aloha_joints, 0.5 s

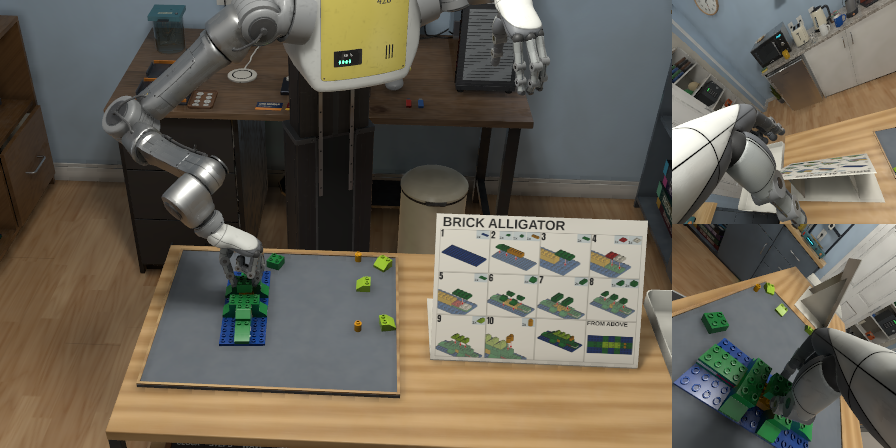R joints -12 53 -2 122 75 -67 -53, 424 -396 78, 13 -5 -99, 35 94 0, 14, tips 15 30 134, 16 71 135, 7 48 68, -11 47 60. L joints 98 59 -61 125 79 -95 87, 577 96 553, 0 0 -100, -100 0 0, 104, tips 9 10 133, 25 -112 135, 6 -113 135, -11 -113 131. Torso joints 832. Base. Camera 1781 -711 1222, -76 29 -58, 36 93 1
[1.718, 1.027, -1.068, 2.189, 1.384, -1.665, 1.521, 1.00, 0.009, 0.010, 0.133, 0.025, -0.112, 0.135, 0.006, -0.113, 0.135, -0.011, -0.113, 0.131, -0.209, 0.922, -0.033, 2.128, 1.309, -1.162, -0.931, 0.13, 0.015, 0.030, 0.134, 0.016, 0.071, 0.135, 0.007, 0.048, 0.068, -0.011, 0.047, 0.060, 0.832, 0.000, 0.000, 0.000]

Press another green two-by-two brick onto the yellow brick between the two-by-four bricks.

[1.719, 1.027, -1.068, 2.188, 1.385, -1.666, 1.520, 1.00, 0.009, 0.010, 0.133, 0.025, -0.112, 0.135, 0.006, -0.113, 0.135, -0.011, -0.113, 0.131, -0.219, 0.908, -0.026, 2.132, 1.297, -1.163, -0.941, 0.00, 0.016, 0.057, 0.125, 0.021, 0.044, 0.125, 0.007, 0.048, 0.068, -0.011, 0.047, 0.060, 0.831, 0.000, 0.000, 0.000]
